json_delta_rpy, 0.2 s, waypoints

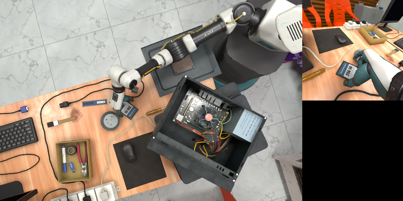R 724 -449 57, 5 42 -91, 100 -7 2, 55, tips 16 -1 124, 15 94 126, 6 44 74, -10 41 65, -22 39 59. Camera 694 -323 1256, -5 -3 -100, -48 87 0

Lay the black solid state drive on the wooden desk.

{"arm": {"position": {"x": -16.7, "y": -4.5, "z": 30.8}, "rotation": {"roll": 0.1, "pitch": -4.7, "yaw": -2.3}, "grip": 0.58, "thumb": {"thumb_x": -1.0, "thumb_y": 0.0, "thumb_z": 0.0}, "index": {"index_x": -0.1, "index_y": 0.1, "index_z": 0.0}, "middle": {"middle_x": 0.0, "middle_y": 0.0, "middle_z": 0.1}, "ring": {"ring_x": 0.0, "ring_y": 0.2, "ring_z": 0.2}, "little": {"little_x": 0.3, "little_y": 0.1, "little_z": 0.1}}}
